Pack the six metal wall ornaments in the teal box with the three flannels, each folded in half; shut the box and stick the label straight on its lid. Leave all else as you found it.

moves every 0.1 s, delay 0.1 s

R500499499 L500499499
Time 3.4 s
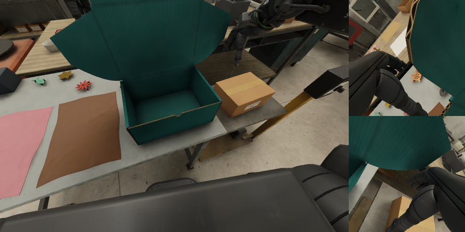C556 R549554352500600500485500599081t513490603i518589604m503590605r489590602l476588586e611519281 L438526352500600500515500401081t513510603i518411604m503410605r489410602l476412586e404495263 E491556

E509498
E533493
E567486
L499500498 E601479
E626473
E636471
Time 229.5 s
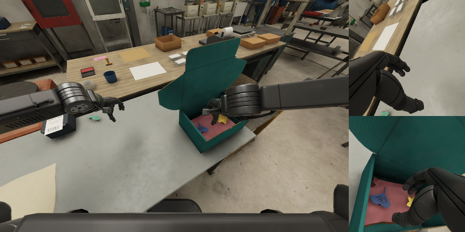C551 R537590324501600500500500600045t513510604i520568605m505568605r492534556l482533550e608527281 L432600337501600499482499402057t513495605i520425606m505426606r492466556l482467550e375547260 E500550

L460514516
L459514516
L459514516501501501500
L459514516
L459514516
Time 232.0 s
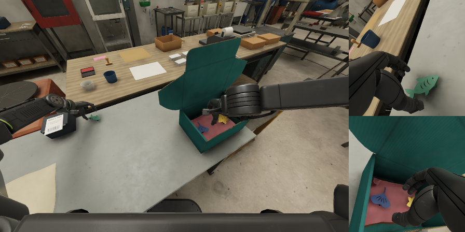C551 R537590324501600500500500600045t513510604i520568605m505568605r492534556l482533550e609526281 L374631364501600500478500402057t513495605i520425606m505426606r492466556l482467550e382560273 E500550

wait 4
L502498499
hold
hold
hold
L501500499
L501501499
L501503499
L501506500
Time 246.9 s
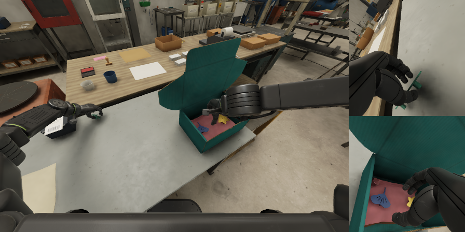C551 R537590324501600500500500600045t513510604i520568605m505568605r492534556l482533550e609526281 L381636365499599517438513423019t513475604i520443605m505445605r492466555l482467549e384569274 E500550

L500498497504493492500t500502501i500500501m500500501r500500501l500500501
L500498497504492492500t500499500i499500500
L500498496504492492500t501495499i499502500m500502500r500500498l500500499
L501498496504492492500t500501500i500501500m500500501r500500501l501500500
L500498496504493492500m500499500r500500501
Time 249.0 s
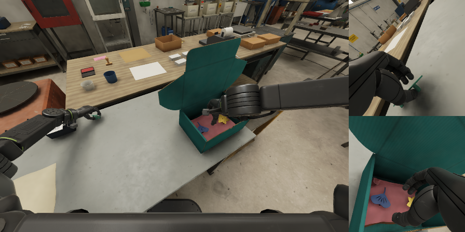C551 R537590324501600500500500600045t513510604i520568605m505568605r492534556l482533550e609527281 L381636364514595528456531416015t513475604i520447605m505447605r492466556l482467550e382573267 E500550

Lt500496500i500505500m500505500
Lt500496500i500505500m500505500
Lt500496500i500504500m500505500
Lt500499500i500502500m500501500
Lt501495498i499503498m500503498r500500499l500500499
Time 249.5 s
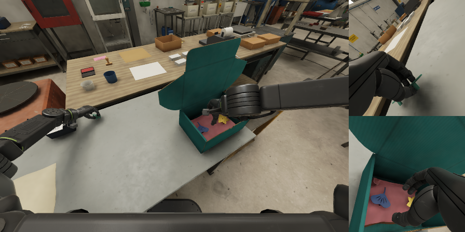C551 R537590324501600500500500600045t513510604i520568605m505568605r492534556l482533550e608527281 L381635364514595528456531416004t513470605i520453606m505454606r492466556l482467550e382573267 E500550

Lt501491497i498505498m499504497r500500497l500500498
Lt501491497i499505498l501500498
Lm500504498l501500498
Lr500500498l501499498
Lr500500498
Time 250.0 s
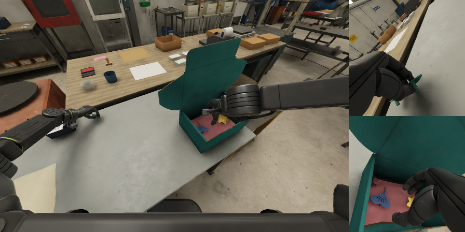C551 R537590324501600500500500600045t513510604i520568605m505568605r492534556l482533550e608527281 L381635364514595528456531416000t513467604i520455605m505455604r492466553l482467548e382573267 E500550

Lm499504498r500500498l500500498
Lr500500498l500500498
hold
Lt500493498i499504499r500500498l500500498
hold
hold
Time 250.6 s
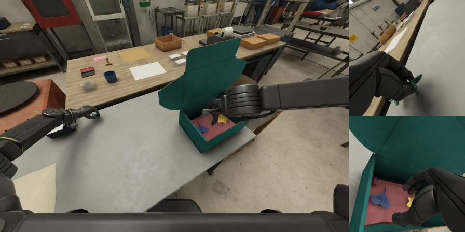C551 R537590324501600500500500600045t513510604i520568605m505568605r492534556l482533550e608527281 L381635364514595528456531416000t513467604i520455605m505455604r492466549l482466544e382573267 E500550

Lt500492497m500505498r500499499l500499499
hold
hold
L501498499t501487495i498507497m500507497r499499499
L502497499t502483493i498509496m499509496
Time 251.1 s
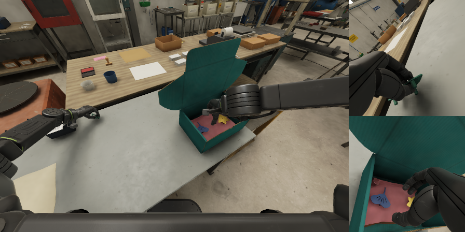C551 R537590324501600500500500600045t513510604i520568605m505568605r492534556l482533550e609527281 L381636364514595528456531416000t512466604i520456605m505455605r492465548l482465543e382573267 E500550

L502494498
L503492498m499510495r500499499
L504489497
L505487497
L507486496
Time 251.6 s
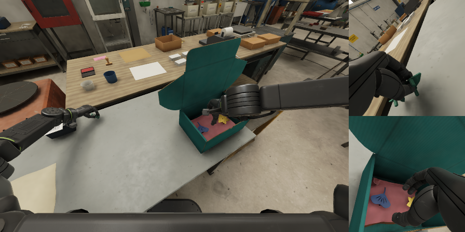C551 R537590324501600500500500600045t513510604i520568605m505568605r492534556l482533550e609527281 L382633363514595528456531415000t512466604i520456605m504457605r491464547l482465543e380572266 E500550

L509486494
L512486493
L515487491
L516487491
L517488490
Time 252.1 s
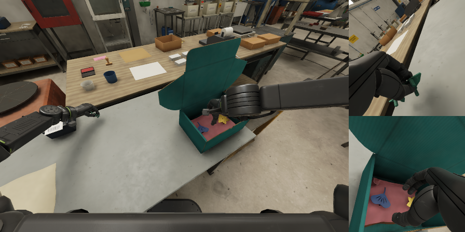C551 R537590324501600500500500600045t513510604i520568605m505568605r492534556l482533550e609527281 L385629361514595527456531415000t512466604i520456605m504457605r491464547l482465543e377568261 E500550

L516488491
L514490492
L512492493500500499500
L508494495
hold
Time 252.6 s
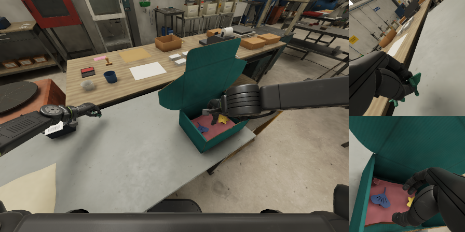C551 R537590324501600500500500600045t513510604i520568605m505568605r492534556l482533550e609527281 L390625359514595528456531415000t512466604i520456605m504457605r491464547l482465543e376565259 E500550

hold
hold
Lt501483492i498509496
hold
hold
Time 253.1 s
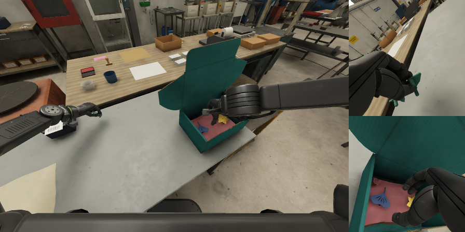C551 R537590324501600500500500600045t513510604i520568605m505568605r492534556l482533550e609527281 L391624358514595528457531415000t512466603i520457605m504457605r491464547l482465543e375564258 E500550

L502497497500499500500
L503495494500498501500
L505491488500496501500
L506487482499494501500
L508483477498493501500
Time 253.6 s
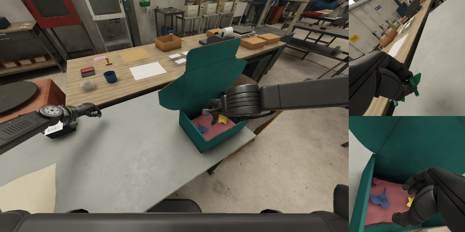C551 R537590324501600500500500600045t513510604i520568605m505568605r492534556l482533550e609527281 L392623356513595528459531414000t512466603i521457605m504457605r491464547l482465543e375563256 E500550

L510480473498491501500
L511479471498490500500
L512478470498490500500
L512478471498490500500
L512478471497490500500
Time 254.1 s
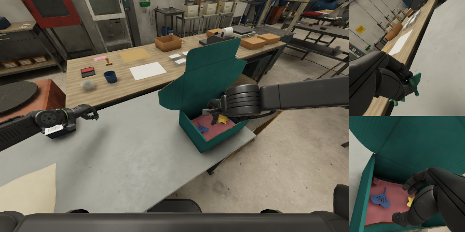C551 R537590324501600500500500600045t513510604i520568605m505568605r492534556l482533550e609527282 L396615345508596526470528409000t512466603i521457605m504457605r491464547l482465543e371554244 E500550

L511478470497489500500
L511478470498489500500
L510478470498489501500
L510480469498489501500
L509481469498488500500t501484493i497510495
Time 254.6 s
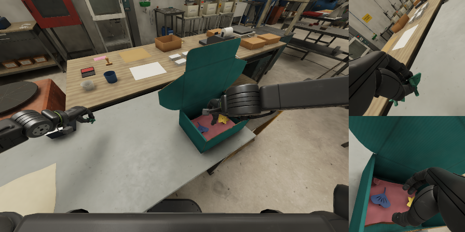C551 R537590324501600500500500600045t513510604i520568605m505568605r492534556l482533550e608527282 L399607334504597524483524404000t512466603i521457605m504457605r491464547l482465543e370549233 E500550

L509482468497488500500
L508482468497488500500
L508482467497488500500
L508482467497488500500
L508482467497488500500e505496476
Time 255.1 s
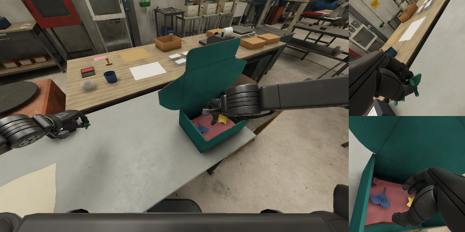C551 R537590324501600500500500600045t513510604i520568605m505568605r492534556l482533550e608527282 L402600322500598521499521402000t512466603i521457604m504457605r491464547l482465543e371545223 E500550

L508484470497489500500
L507486473498490500500
L505489479498492500500
L504492484499494500500t501483493i496509496m500510494
hold
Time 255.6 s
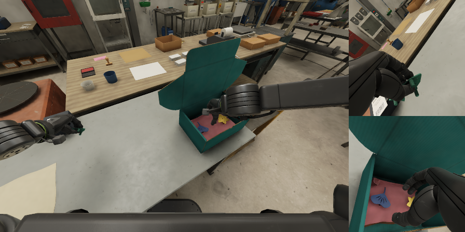C551 R537590324501600500500500600045t513510604i520568605m505568605r492534556l482533550e608527282 L404596313498598518511519402000t512466603i521457604m504457605r491464547l482465543e373544216 E500550

Lt502483493m501511494
Lm503512493
Lm501510494
Lm499507496
hold
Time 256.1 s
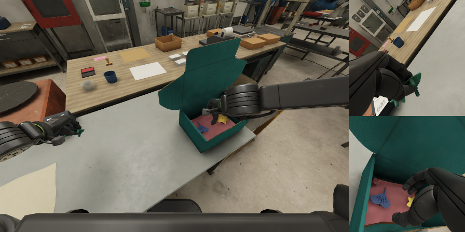C551 R537590324501600500500500600045t513510604i520568605m505568605r492534556l482533550e608527282 L404595311497598518513518403000t513467604i520457605m507458604r491464547l482465543e373544214 E500550

Lm498505497
hold
Lm498507496 B500498500
B501490500
L501498499 B502479499
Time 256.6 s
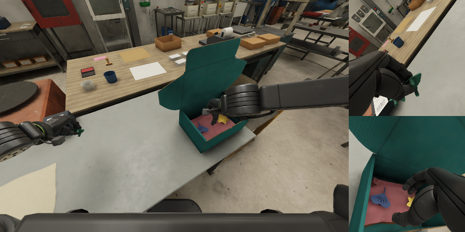C551 R537590325501600500500500600045t513510604i520568605m505568605r492534556l482533550e610527282 L405595311498598518513518403000t512466603i520457605m506456605r491464547l482465543e374544214 E500550

Lm499509495 B504467499
B505457498
L505498499 B506448498
B506441498
B506435498
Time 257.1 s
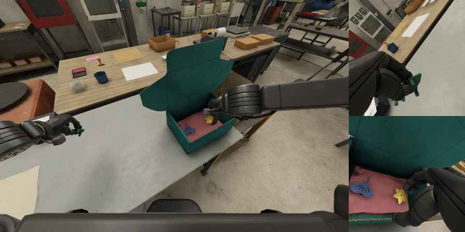C551 R538590325501600500500500600045t513510604i520568605m505568605r492534556l482533550e609527281 L405595311497598518513518403000t512466603i520457605m507457605r491464547l482465543e373544214 E500550

B507431497
B507430497
B507430497
B507432498
B507435498
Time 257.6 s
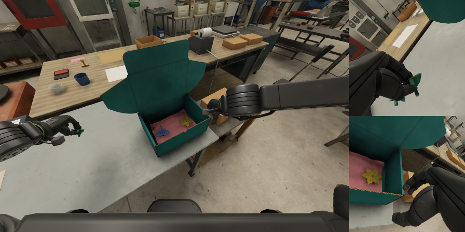C551 R537590324501600500500500600045t513510604i520568605m505568605r492534556l482533550e604527281 L404595311497598518513518403000t512466603i520457605m507457605r491464547l482465543e369544214 E500550

B506441498
B505449498
B504459498
B504469499
B502479499
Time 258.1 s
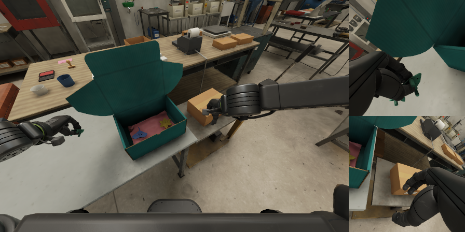C551 R536590324500600500500500600045t513510604i520568605m505568605r492534556l482533550e607527282 L404594311497598518513518403000t512466603i520457605m507457605r491464547l482465543e372544214 E500550

B501490500
hold
hold
hold
Lt503483493i498509496
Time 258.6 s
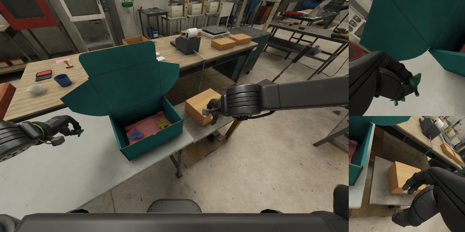C551 R537590324501600500500500600045t513510604i520568605m505568605r492534556l482533550e609527282 L405595311498598518513518403000t512466603i520457605m507457605r491464547l482465543e374544214 E500550

hold
hold
hold
hold
L502500502499499500500
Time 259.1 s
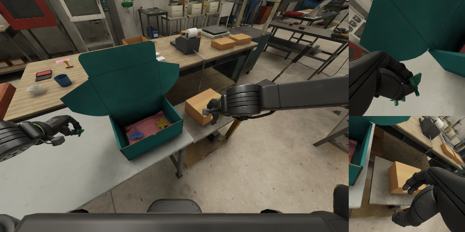C551 R537590324501600500500500600045t513510604i520568605m505568605r492534556l482533550e608527282 L404595311497598518513518403000t513466604i521457605m507457605r491464547l482465543e373544214 E500550

L505500506498498500500
L511501514496496499500
L516501521495494499500
L522502526494492499500
L527502529495491500500
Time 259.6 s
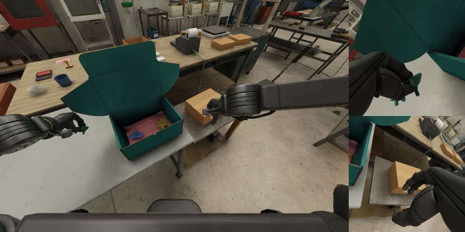C551 R537590325501600500500500600045t513510604i520568605m505568605r492534556l482533550e608527282 L407595315498599514518514403000t513466604i521457605m507457605r491464547l482465543e371545221 E500550

L532502529496490500500
L535501527497490501500
L535501523498491501500
Re500500500 L533501519499492501500e510505556
Re500500500 L530501516500493501500e512487551
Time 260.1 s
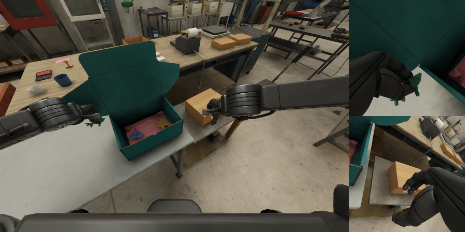C551 R537590324501600500500500600045t513510604i520568605m505568605r492534556l482533550e608527282 L419597326496600508530508405000t513466604i521457605m507457605r491464547l482465543e371552246 E500550

L531500517500493501500e518465553
L533500519500492502500e527450560
L534500521500490503500e534444562
L535501523501489504500e544446563
L536503523501490504500t503483492i497508496m498510494e550453559
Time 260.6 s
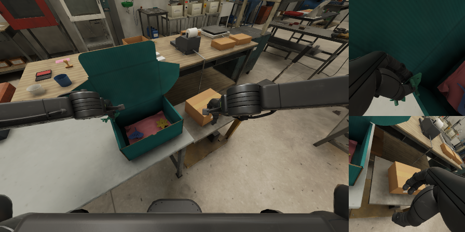C551 R537590324501600500500500600045t513510604i520568605m505568605r492534556l482533550e608526281 L432598333494600507540508409000t513466604i521457605m507457605r491464547l482465543e379541268 E500550

L537504524501491504500e555461555
L538506524501491503500e557469550
L538506524502491503500e560476546
L539507524502491503500e561482541
L538508524502492503500e563486536
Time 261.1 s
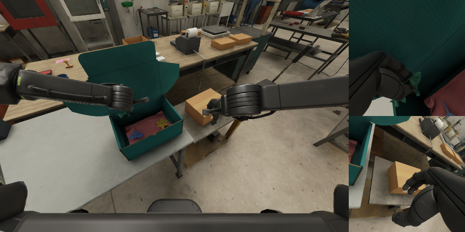C551 R537590324501600500500500600045t513510604i520568605m505568605r492534556l482533550e608526281 L446600343489599507551512415000t514466603i520456605m507457604r491464547l482465543e399526289 E500550

L535511522502493503500e560490530
L529514519502494503500e556493525
L520520515502495503500e548498520
L512525511502497502500e537506516
L505531508503498502500e525515514
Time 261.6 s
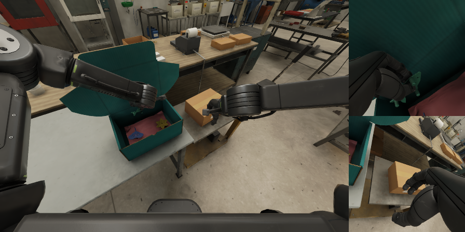C551 R537590324501600500500500600045t513510604i520568605m505568605r492534556l482533550e608526281 L457606351484598508558516420000t514466603i520456605m507457604r491464547l482465543e421522301 E500550

L500534506e518522513
L498535504503500502500
L497534504
L497530502
L498525501502500501500
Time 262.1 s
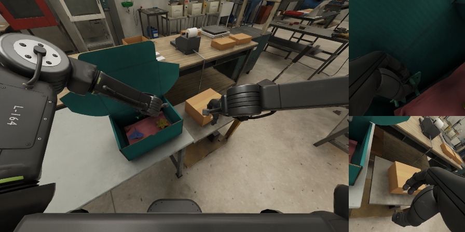C551 R537590324501600500500500600045t513510604i520568605m505568605r492534556l482533550e608526281 L458619354481598510558520421000t514466603i520456605m507457604r491464547l482465543e429529306 E500550

L498520500
L499516500
L499513499
L500512499
L500511499
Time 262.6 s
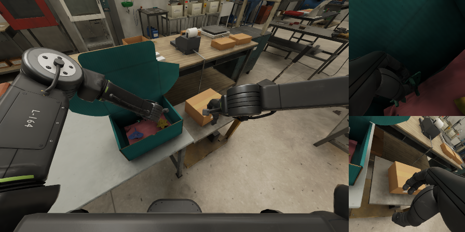C551 R537590324501600500500500600045t513510604i520568605m505568605r492534556l482533550e608526281 L457627355480597512558521421000t514466603i520456605m507457604r491464547l482465543e431536308 E500550

L500510499e505506502
L499508499
L499505499
hold
Lt502483493i498508497m497511494
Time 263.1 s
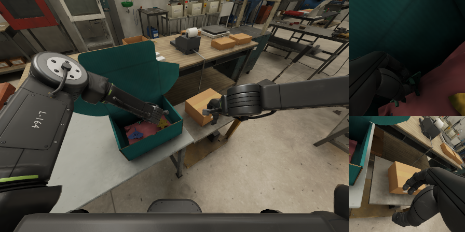C551 R537590324501600500500500600045t513510604i520568605m505568605r492534556l482533550e608526281 L457630355480597512558521421000t514466603i520456605m507457604r491464547l482465543e432538308 E500550

L500500499
hold
Lm499509494
hold
hold
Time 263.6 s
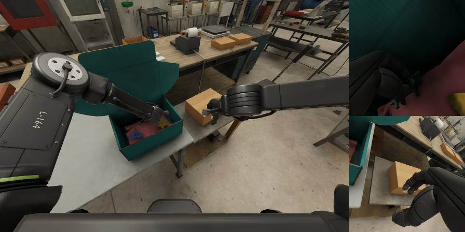C551 R537590324501600500500500600045t513510604i520568605m505568605r492534556l482533550e608526281 L458630355480597512558521421000t513466604i520456605m505458604r491464547l482465543e432538309 E500550

hold
L499499499
L498500499
hold
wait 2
Lt501483493i498509496m500508495
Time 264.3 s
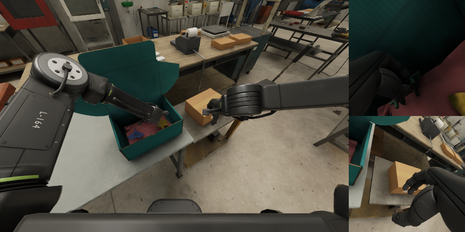C551 R537590324501600500500500600045t513510604i520568605m505568605r492534556l482533550e608526281 L457630355480597512558521421000t513466604i520456605m505458604r491464547l482465543e432538308 E500550

L499500499
L499501499
hold
hold
hold
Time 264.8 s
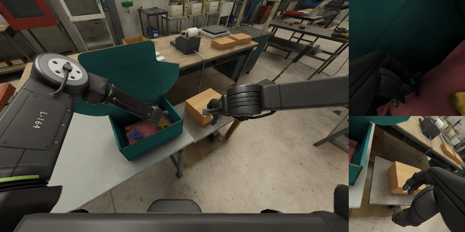C551 R537590324501600500500500600045t513510604i520568605m505568605r492534556l482533550e608526281 L457630355480597512558521421000t513466604i520456605m507457604r491464547l482465543e432538309 E500550

L500500498t501487495i498506498m498508496
L501500497500500499500t500496498i499502499m499502499
L502500495t500501500i500499500m500499500
L503500494499500499500t500501500m500499500
L503500493499501499500t500502500i500498500m500498500
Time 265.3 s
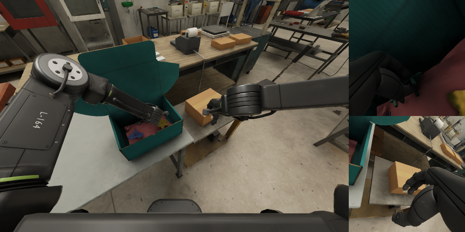C551 R537590324501600500500500600045t513510604i520568605m505568605r492534556l482533550e608526281 L458631354481597512558521421000t513468604i520455605m507456605r491464547l482465543e432538309 E500550

L504500493499501498500t500502500i500498500m500498500
L504499493t500506500i500494500m501493500r500501501l500500501
L504499493t500511500i500488500m500487500r500502503l500501503
L503499493500500499500t500516500i500484500m499483500r500501505
L503500493t499513500i500486500m499486500l501501505
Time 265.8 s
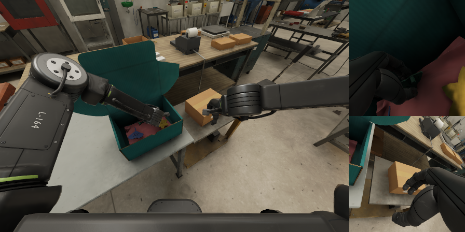C551 R537590324501600500500500600045t513510604i520568605m505568605r492534556l482533550e608526281 L459631352483598511558519421017t513476604i520446605m507446605r492466549l482466545e431538308 E500550

L503500493499500498500m499492500r500500502
L504500493r500500502l501501503
L504500493m499499500l500500501
L504499493500500498500r500500502l500500501
L503499493r500500502
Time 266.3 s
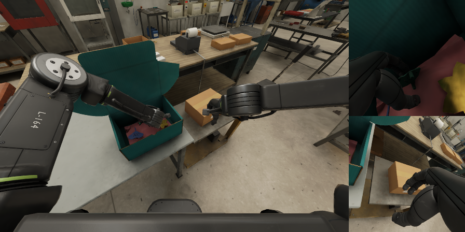C551 R537590324501600500500500600045t513510604i520568605m505568605r492534556l482533550e608526281 L461631349485598510558517421039t512486604i520435605m506435605r492466553l482467549e431538308 E500550

L503499494
L503500494499500499500
hold
hold
L500499498
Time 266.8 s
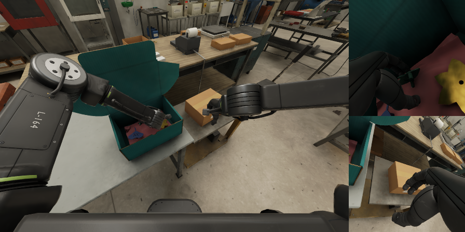C551 R537590324501600500500500600045t513510604i520568605m505568605r492534556l482533550e608526281 L462631347486599509558516420039t512487604i520435605m505434605r492466555l482467550e431538308 E500550

hold
hold
hold
L499499499500501500500t500498500i499503500m500502500
L498499500500502500500i499501500m500501500
L496498501500503500500t501491499i499504499m500504499r500500499l500500499
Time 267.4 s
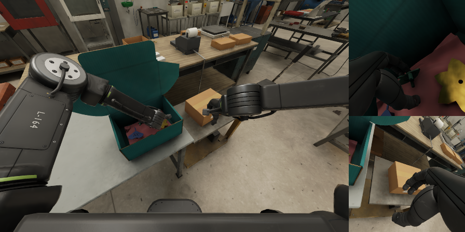C551 R537590324501600500500500600045t513510604i520568605m505568605r492534556l482533550e608526281 L462631347486599509558516420038t512486604i520436605m505435605r492466555l482467550e431538308 E500550

L495496503500505500500t500500501i500501500m500500501r500500501l501500500
L494495505499506500500t501493500i500504500m500503500r500501500e493491497
L493494505499507500500t500502501i501500501m500501501r500500501l500500501
L492494505499507500500t500495499i500502500m500503499l499500500
L493495504499507500500t500503500i500499500m500501500l500500501
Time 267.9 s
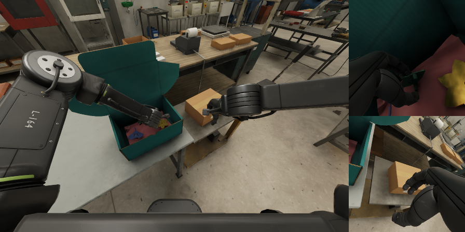C551 R537590324501600500500500600045t513510604i520568605m505568605r492534556l482533550e608526281 L460630349487599509552515416030t513481604i520439605m505438605r492466555l482467550e428535307 E500550

L494495504499506500500l501500500
Ll501500500
L497498501m500499500
hold
hold
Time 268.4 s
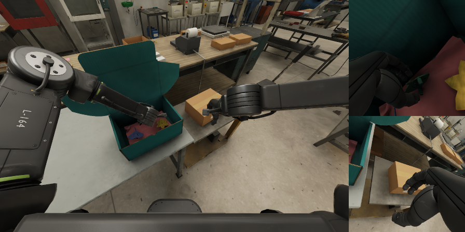C551 R537590324501600500500500600045t513510604i520568605m505568605r492534556l482533550e608526281 L459628350487599509547514413032t513483604i520438605m505439605r492466555l482467550e426534306 E500550

hold
Lt500497500i500503500m500502500
Lt500495500i500505500m500504500
Lm500504500
Lt500496500i500505500m500504500
Lt500497500i500505500m500504500
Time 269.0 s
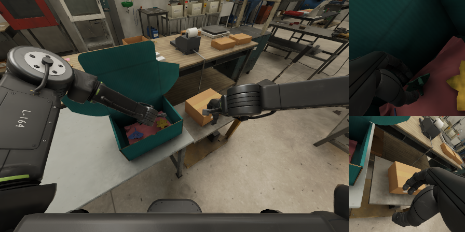C551 R537590324501600500500500600045t513510604i520568605m505568605r492534556l482533550e608526281 L459628351487599509547514413023t513478604i520443605m505442605r492466555l482467550e426534306 E500550

Lt500497500i500505500m500504500
Lt499497500i500505500m500504500
Lt499496500i500505500m500504500
Lt500496500i500505500m500504500
Lt500496500i500505500m500504500
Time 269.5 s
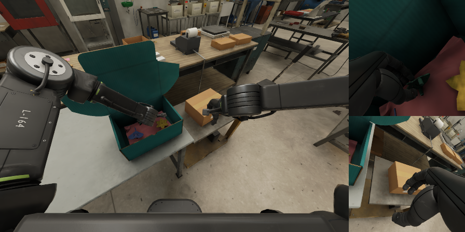C551 R537590324501600500500500600045t513510604i520568605m505568605r492534556l482533550e608526281 L459628351487599509547514413012t512474604i520450605m505448605r492466555l482467550e426534306 E500550

Lt500496500i500505500m500505500
Lt500496500i500506500m500505500
Lt500496500m500505500
Lt500496500m500505500
Lt500498500m500503500
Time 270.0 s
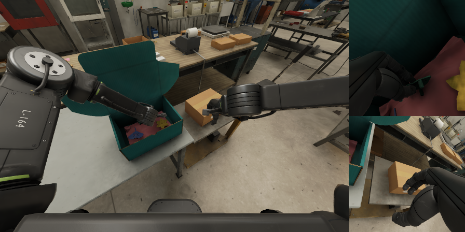C551 R537590324501600500500500600045t513510604i520568605m505568605r492534556l482533550e608526281 L459628351487599509547514413000t513469605i520457606m506455605r492466555l482467550e426534306 E500550

Lt501495499i499504499m500501499
Lt501491497i498506498m499502498r500500497l500500498
Lt501489496i498507498m499503498
Lt501488496i498507498m499506498
Lr500500498l501500498
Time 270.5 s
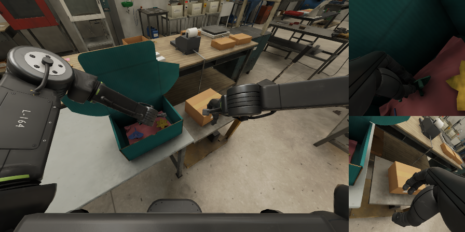C551 R537590324501600500500500600045t513510604i520568605m505568605r492534556l482533550e608526281 L459628351487599509547514413000t512467604i520458605m505455605r492466553l482467548e426534306 E500550

Lt502489496i498507497r500500498
Lr500500498l501500498
Li499505498m500504497r500500498l500500498
hold
Li499503499r500500498l500500498
